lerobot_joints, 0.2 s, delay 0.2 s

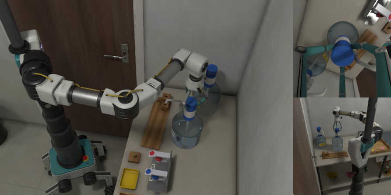R joints 90 39 -87 72 89 -91 -116, 693 -307 314, 2 2 -100, -86 51 0, 49, tips 0 -29 198, 27 16 198, -27 17 199. Torso joints 461. Base. Camera 191 -1153 1531, 19 61 -77, 95 -31 -1
{"j1.pos": 89.8, "j2.pos": 39.3, "j3.pos": -87.1, "j4.pos": 72.3, "j5.pos": 89.2, "j6.pos": -91.3, "j7.pos": -116.3, "grip.pos": 28, "thumb_x.pos": 0.0, "thumb_y.pos": -29.4, "thumb_z.pos": 197.7, "index_x.pos": 26.9, "index_y.pos": 16.2, "index_z.pos": 198.0, "middle_x.pos": -27.3, "middle_y.pos": 16.7, "middle_z.pos": 198.5, "t1.pos": 461.3, "forward.pos": 0.0, "left.pos": 0.0, "turn_left.pos": 0.0}

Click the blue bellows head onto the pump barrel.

{"j1.pos": 90.3, "j2.pos": 39.2, "j3.pos": -87.9, "j4.pos": 72.5, "j5.pos": 90.0, "j6.pos": -91.6, "j7.pos": -116.3, "grip.pos": 20, "thumb_x.pos": 0.0, "thumb_y.pos": 2.5, "thumb_z.pos": 187.9, "index_x.pos": -15.0, "index_y.pos": -7.6, "index_z.pos": 181.2, "middle_x.pos": 13.5, "middle_y.pos": -7.4, "middle_z.pos": 181.9, "t1.pos": 463.9, "forward.pos": -0.4, "left.pos": 0.0, "turn_left.pos": 0.0}
